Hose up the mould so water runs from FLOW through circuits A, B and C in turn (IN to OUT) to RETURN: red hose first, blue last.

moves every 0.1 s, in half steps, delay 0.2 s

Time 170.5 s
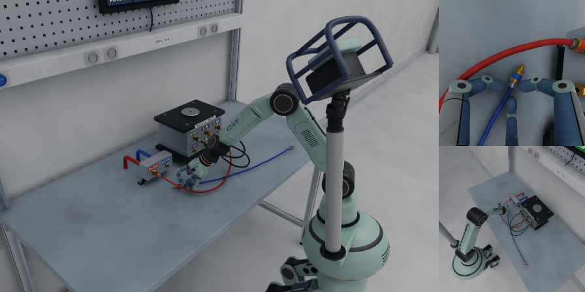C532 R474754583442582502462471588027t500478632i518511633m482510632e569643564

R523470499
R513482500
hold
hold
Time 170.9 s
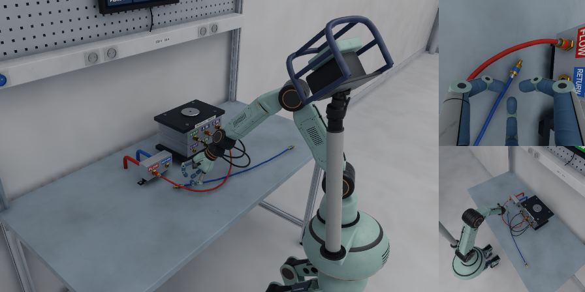C532 R479747582442581502462471588027t500478632i518511633m482510632e576637562

hold
hold
R499500502501488498500
R501498504501476496500
R500498506501470498500
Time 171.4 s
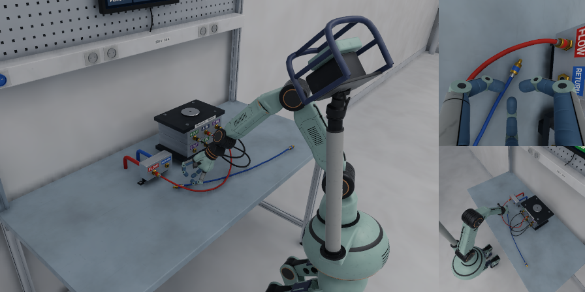C532 R479747582442582502462471588027t500478632i518511633m482510632e576637562

R500498508500470500500
R498500506500470500500
R498500506500470500500
R500500506498470501500
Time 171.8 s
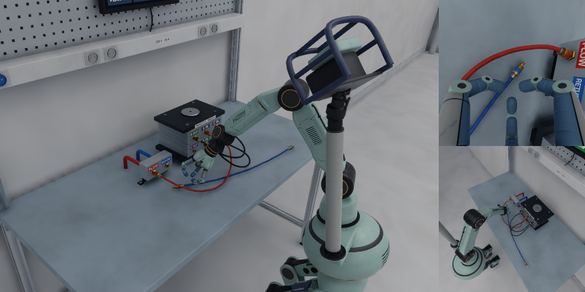C532 R479747583444583491444471578027t500478632i518511633m482510632e575638565

R500500506498472501500
R499500504498482501500
hold
hold
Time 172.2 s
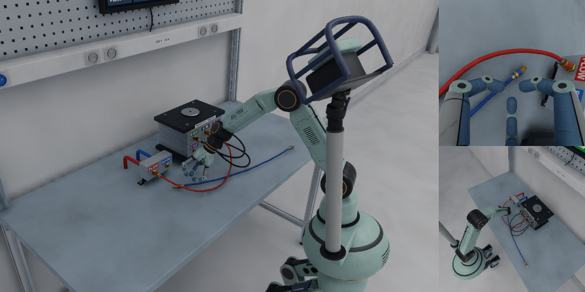C532 R479747584447582478429471564027t500478632i518511633m482510632e574641569

hold
R482516497500506500500
R466534494500510500500
R463540491500510500500
